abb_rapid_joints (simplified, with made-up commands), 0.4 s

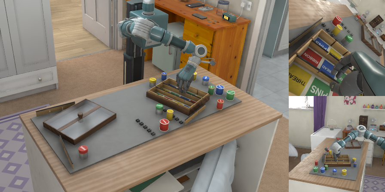R joints 113 17 -122 84 -94 97 -48, 599 -115 1000, -1 -6 -100, 31 -95 5, 14, tips 15 33 124, 24 61 125, 6 61 126, -10 40 65, -22 40 59. Torso joints 677. Base. Camera 1774 -1194 1913, -70 49 -52, 55 83 4
MoveAbsJ [112.9,16.9,-122.2,84.2,-93.6,96.8,-48.4], v10, fine, tool0;
g_MoveTo 13.5;
Set_thumb [14.8,32.6,124.2];
Set_index [23.6,61.1,125.3];
Set_middle [6.4,61.1,125.5];
Set_ring [-9.6,40.3,65.1];
Set_little [-21.7,39.6,58.5];
Set_torso [677.4];
Set_base [0.0,0.0,0.0];

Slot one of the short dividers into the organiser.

MoveAbsJ [116.7,17.4,-120.3,83.3,-91.6,100.0,-51.8], v150, fine, tool0;
g_MoveTo 13.4;
Set_thumb [14.9,32.5,124.3];
Set_index [23.6,60.8,125.4];
Set_middle [6.5,61.1,125.5];
Set_ring [-9.6,40.3,65.8];
Set_little [-21.5,38.6,59.7];
